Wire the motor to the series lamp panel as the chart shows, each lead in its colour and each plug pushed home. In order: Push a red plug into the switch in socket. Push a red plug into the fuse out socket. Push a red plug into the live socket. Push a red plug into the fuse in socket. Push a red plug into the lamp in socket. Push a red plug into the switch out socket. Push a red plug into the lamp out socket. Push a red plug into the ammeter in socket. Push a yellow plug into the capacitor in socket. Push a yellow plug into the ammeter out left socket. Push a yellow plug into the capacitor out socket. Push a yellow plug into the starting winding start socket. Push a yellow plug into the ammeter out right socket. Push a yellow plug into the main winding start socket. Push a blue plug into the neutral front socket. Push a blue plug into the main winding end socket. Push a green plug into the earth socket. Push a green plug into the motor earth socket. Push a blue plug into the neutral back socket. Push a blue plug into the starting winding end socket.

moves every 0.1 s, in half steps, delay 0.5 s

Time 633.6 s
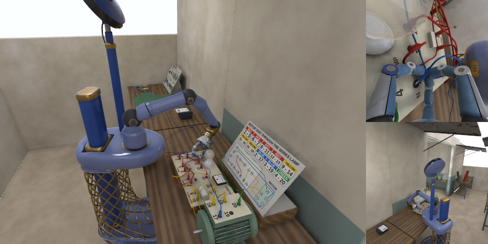C529 R520709519444557440417459538007t500486632i508508631m494508630e508612531

hold
hold
R502500504498498501500
R506498506
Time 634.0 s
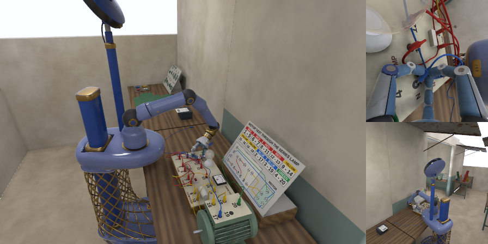C529 R519710519444557440417459538007t500486632i508508631m494508630e508613532

R509496509496498497500
R514496513496496493500
R514496518494490485500t500510495i491492493m506491494
R513496520492488477500t500509495i491492493m505491494
R508496519502488470500i491493493m504491494
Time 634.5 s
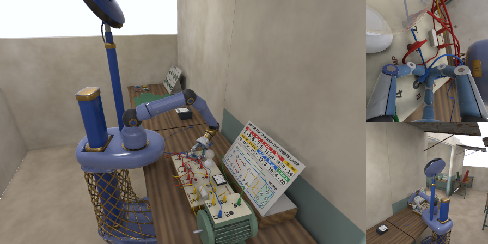C529 R519710519445557439417459537007t500487632i508508631m495508630e508613532

R504498516517488464500t500509495i491494494m502492495
R501498511527490461500t500508496i492494495m500492496
R499498507531492461500m499493497
R497498506536494465500t500508496i494495496
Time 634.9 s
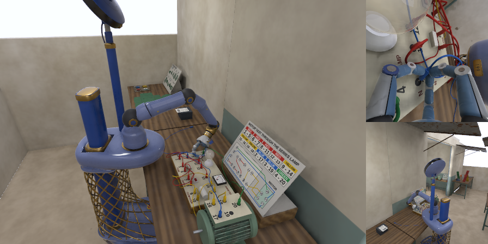C529 R522709521452558435412467535008t500487633i510507632m496509631e506610536

R496498505541494467500m499493498
R496498502545496474500t500507496i494495496
R496500500547498482500
R496500500549500485500t500506496i495494496m500499500
